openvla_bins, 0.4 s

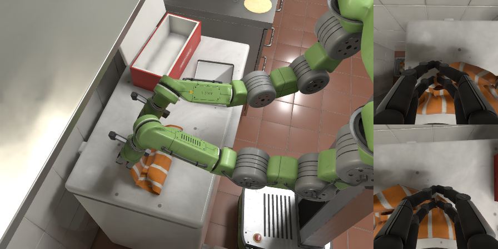R -159 -10 1211, -42 38 82, 29 -80 52, 0, tips 18 -3 147, 18 6 148, -18 9 148, -18 -6 148. L -210 114 1123, -42 38 83, 30 -80 52, 0, tips 18 3 147, 18 -6 149, -18 -6 148, -18 9 148. Base. Camera 1108, -1 -55 -84

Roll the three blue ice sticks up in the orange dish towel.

180 137 113 137 106 142 0 128 128 128 128 128 128 128 128 128 128 128 128 182 138 113 136 106 143 0 128 128 128 128 128 128 128 128 128 128 128 128 128 128 128
